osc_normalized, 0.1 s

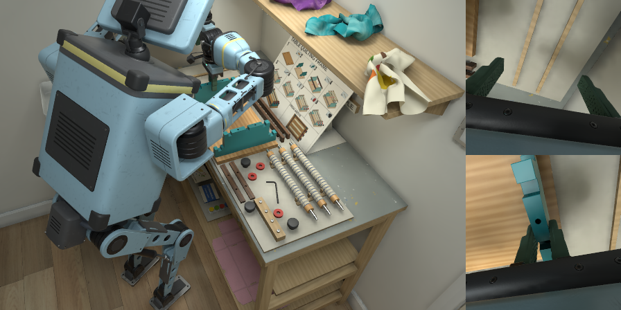R 504 58 110, 1 0 -100, 44 90 0, 18. L 624 216 171, 0 0 -100, 29 96 0, 110. Base. Camera -424 -800 992, 55 44 -71, 65 -76 3

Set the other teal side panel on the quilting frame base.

[0.000, 0.000, 0.000, 0.000, 0.000, 0.000, 0.46, 0.000, 0.000, 0.000, 0.000, 0.000, 0.000, -0.99, 0.000, 0.000, 0.000]
